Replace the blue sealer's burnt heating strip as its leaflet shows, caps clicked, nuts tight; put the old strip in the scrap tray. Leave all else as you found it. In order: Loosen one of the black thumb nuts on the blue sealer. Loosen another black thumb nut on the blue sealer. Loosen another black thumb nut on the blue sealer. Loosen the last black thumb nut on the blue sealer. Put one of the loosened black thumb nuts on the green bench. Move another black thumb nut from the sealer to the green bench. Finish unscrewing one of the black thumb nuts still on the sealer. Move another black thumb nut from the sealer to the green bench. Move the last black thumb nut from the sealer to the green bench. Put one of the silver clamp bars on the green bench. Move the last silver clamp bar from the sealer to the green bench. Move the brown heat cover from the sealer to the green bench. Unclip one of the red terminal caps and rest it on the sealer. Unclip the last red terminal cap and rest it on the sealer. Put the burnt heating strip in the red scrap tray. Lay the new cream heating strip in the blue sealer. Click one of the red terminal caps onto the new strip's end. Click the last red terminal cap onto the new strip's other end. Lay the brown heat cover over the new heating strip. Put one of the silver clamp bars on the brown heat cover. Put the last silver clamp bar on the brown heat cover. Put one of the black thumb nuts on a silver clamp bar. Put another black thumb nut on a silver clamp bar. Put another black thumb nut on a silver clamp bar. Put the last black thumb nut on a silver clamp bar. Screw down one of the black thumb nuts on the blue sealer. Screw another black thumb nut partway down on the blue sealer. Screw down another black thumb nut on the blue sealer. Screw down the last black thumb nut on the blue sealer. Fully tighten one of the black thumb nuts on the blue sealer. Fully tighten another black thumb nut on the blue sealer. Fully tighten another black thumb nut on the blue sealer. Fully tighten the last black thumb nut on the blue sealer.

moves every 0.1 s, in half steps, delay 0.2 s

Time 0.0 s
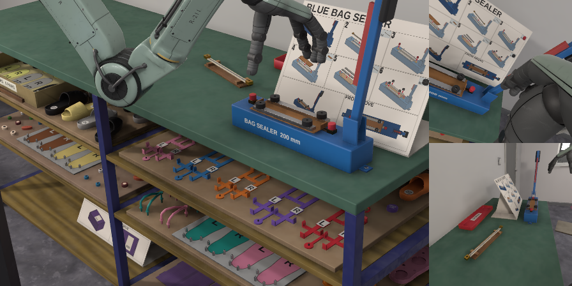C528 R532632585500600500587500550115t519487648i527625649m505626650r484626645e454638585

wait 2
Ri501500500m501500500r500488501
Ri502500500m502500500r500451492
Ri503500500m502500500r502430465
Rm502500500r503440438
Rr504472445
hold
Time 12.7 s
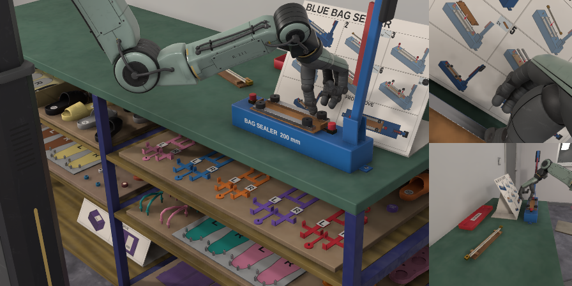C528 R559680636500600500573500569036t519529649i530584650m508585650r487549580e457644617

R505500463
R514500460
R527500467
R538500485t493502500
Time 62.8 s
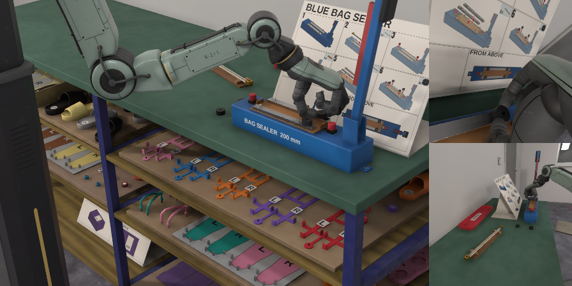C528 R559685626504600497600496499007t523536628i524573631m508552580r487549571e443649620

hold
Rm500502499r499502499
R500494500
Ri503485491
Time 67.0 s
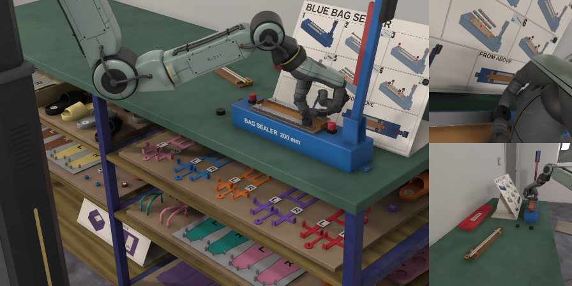C528 R559684626504600497598497519007t522537628i525574631m508554576r486552568e444649619

hold
R500498500
R500488500
R497476503
R492458516
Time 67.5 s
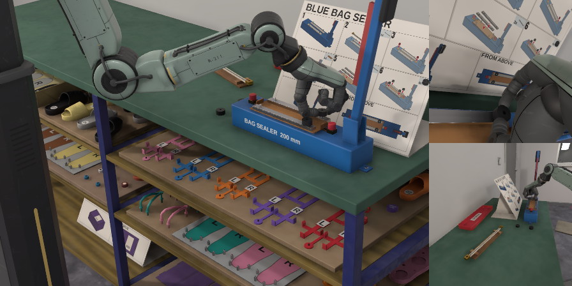C528 R559684626504600497598496521007t522537628i525574631m508554576r486552567e444648619

R482446535500498503500
R469448557502498501500
R458458577502498501500t503514495
R452468587502498501500
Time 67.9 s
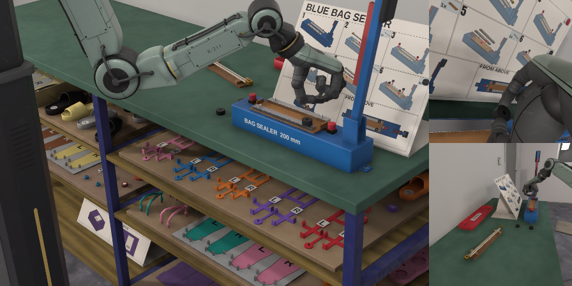C528 R558677629504600497598496521007t522537628i525574631m508554576r486552567e445648620

R452476590
R451484592502498501500
R453490593
R453496593502498501500
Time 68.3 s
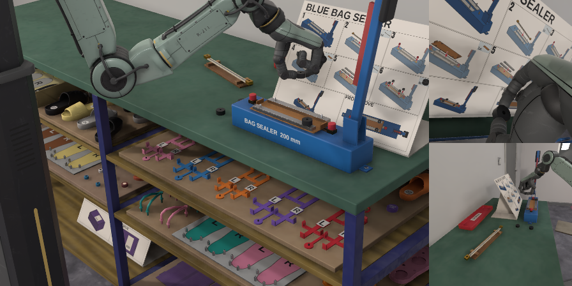C528 R547668649504600498597496522007t523537628i525574631m508554576r486552567e440649624

R450502593503496500500
R450508593
R451514592502498501500
R452524590502498501500
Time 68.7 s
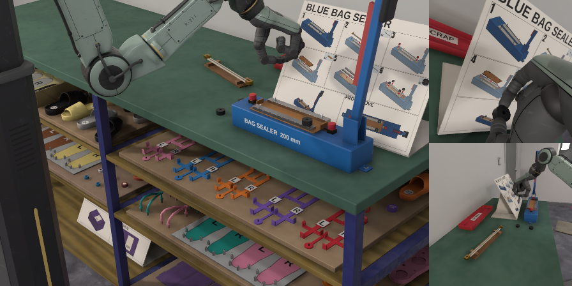C528 R536667670505600499597496524007t523537628i525573631m508554576r486552567e436650628

R455534587503498500500
R460550578504498501500
R465568565
R478586539502498501500
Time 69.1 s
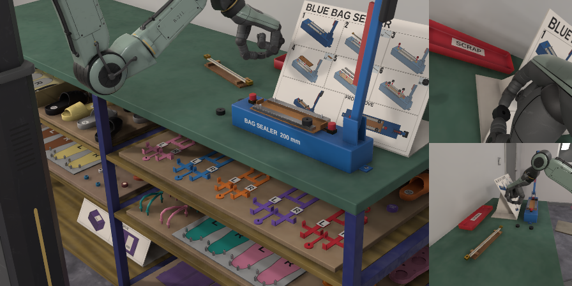C528 R527671688505600500597496525007t523537628i525573631m508554576r486552567e432650631

R492596516
R499592502
R500578497
R500554497
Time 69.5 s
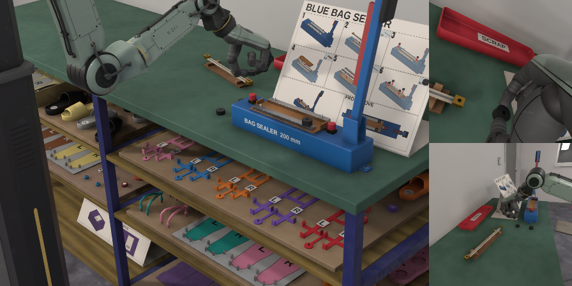C528 R521690700504600500596496526007t523537628i525573631m508554576r486552567e429651630

R501530498501500498500
R501514498
R501506498
hold
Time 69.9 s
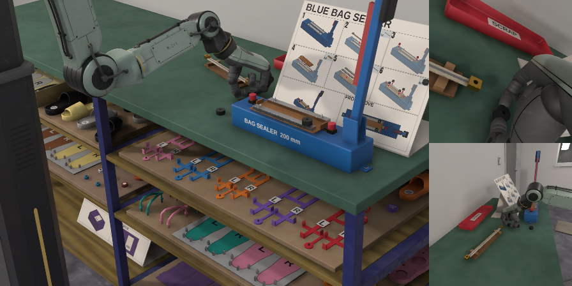C528 R521703700504600501596496526007t523537628i525573631m508554576r486552567e427651629

hold
hold
R500502500t501507497i501492496
Rt499500500i500499500
Rt500499500i500501500
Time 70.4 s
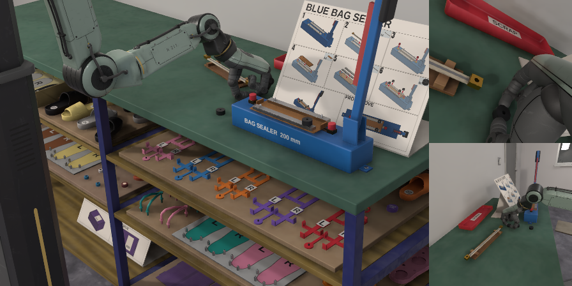C528 R521703700504600501596496526007t523537628i525573631m508554576r486552567e427651629

hold
Rt500499500i500501500
Rt500498500
Rt500494501i499505500m500500501r500500501
R500498500t500492500i499508499m500499506r500498505
R500488500t500492501i498509500m500500507r500499506
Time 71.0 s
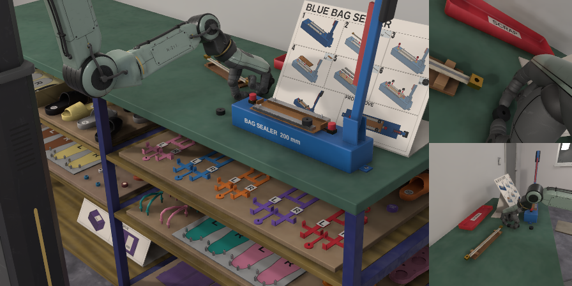C528 R521703700504600501596495526010t523535628i524576631m508554576r486552567e427651629

R500474500t499497500i499503500m500500507r500499506
R500450500t500502500i500499500m500500507r501499506
R501430498t500504500i500497500m500499506r501498505
R505410491500502500500r501498504
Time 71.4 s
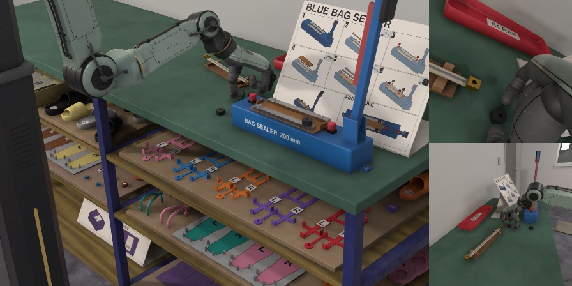C528 R521701700504600501596496526023t523527629i523584630m508553583r486551573e427651629

R509400479500504500500t500502500
R514404460500508500500
R521416440499510502500m500500501r500500501
R528434422499510502500
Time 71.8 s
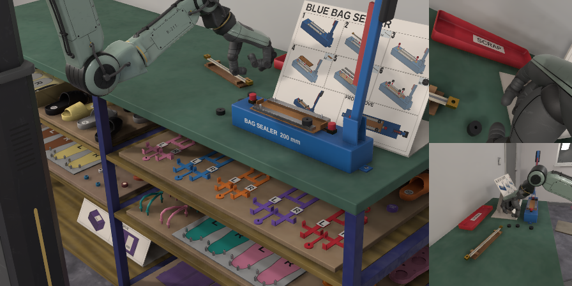C528 R522682697505600502597495525017t523531629i523581630m508552589r487548579e429651630

R534452411499512502500
R537470401499512502500
R537484398500512500500
R537496398498514499500
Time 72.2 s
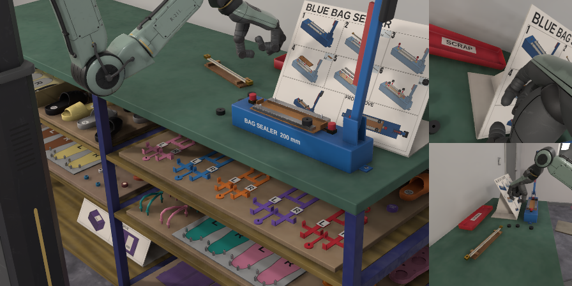C528 R527667681504600501598495517016t522531629i523581630m508552590r487548580e432651629

R537504398497514500500
R537512398497512500500
R537520398498512499500
R535526400498512499500
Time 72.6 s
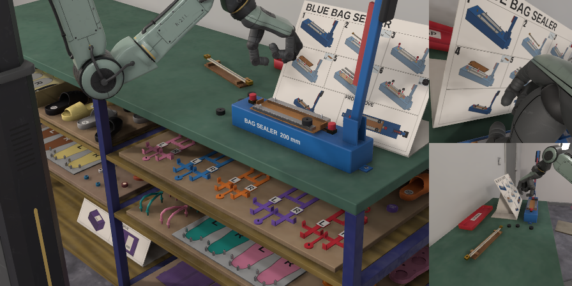C528 R534665661504600501600496508016t522531629i523581630m508552590r487548580e432651625

R534530401498512499500
R534536404498514499500
R533542408498514499500
R528548425498512499500
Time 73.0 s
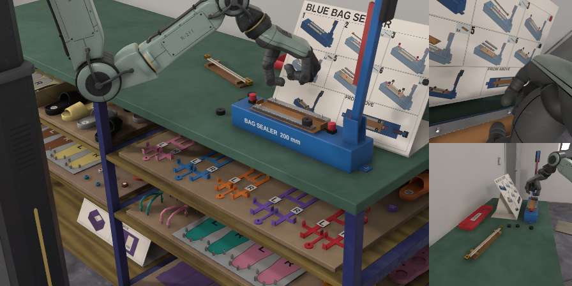C528 R543670635504600501600496498016t522531629i523581630m508552590r487548580e433651622

R521550445498510499500
R510542472498506499500
R504528493
R502516501
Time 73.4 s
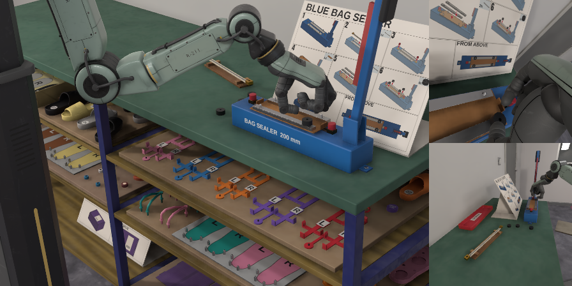C528 R549681618504600500599496489016t522531629i523581630m508552590r487548580e434651619

R499508502
hold
hold
hold
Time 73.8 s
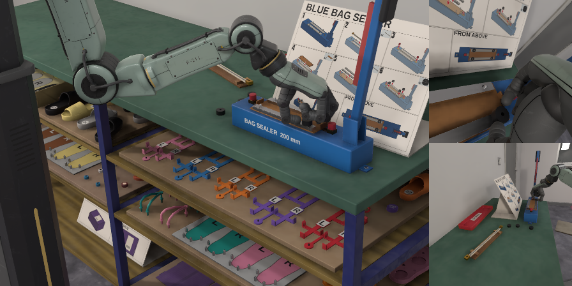C528 R549685617504600500599496489016t522531629i523581630m508552590r487548580e433651619

R500502503t500503500i501497500
Rt500505500i501495500
R500502500
Ri500495500
Rt500497500i500495500
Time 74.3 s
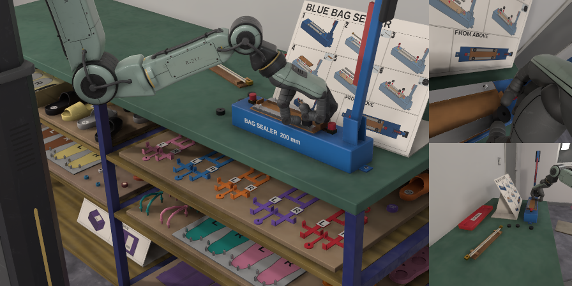C528 R549685617504600500599496488014t523533629i523580630m508552590r487548580e433651619

Ri500495500
Rt500502499i501498499m500500499
R500500500500498500500t501509497i502493496m500500497r500500497
R500498500498486499500t501515494i502488493m500499496r500500496
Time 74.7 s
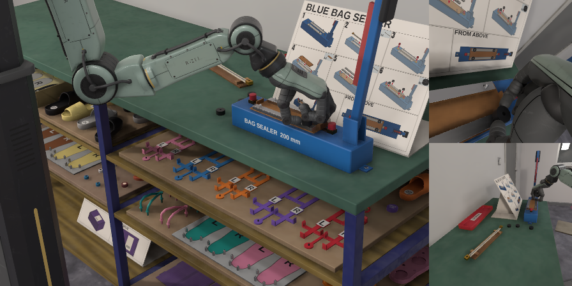C528 R549685617505600500599495488011t522533629i524574631m508552590r487548580e433651619

R502496501498470499500t501515494i502487493m500500496
R502496501499454502500t501516494i502485493m500500496r500500496
R502496501497444500500i503485493m500500496
R500496500497440500500m500500496r500500497
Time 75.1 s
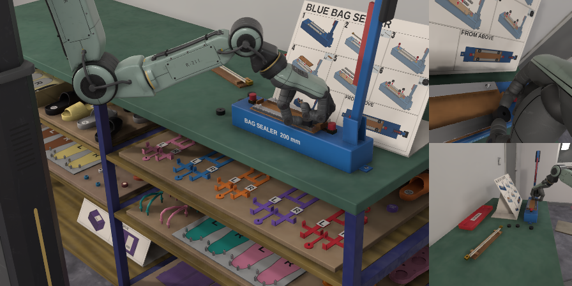C528 R549685617505600499600495496007t523536628i524573630m508552586r487548577e433651619

R500496500497446500500i503485492m500500496r500500497
R503498503499456502500
R503498503499452502500m500500496r500501497
R502498501497438500500
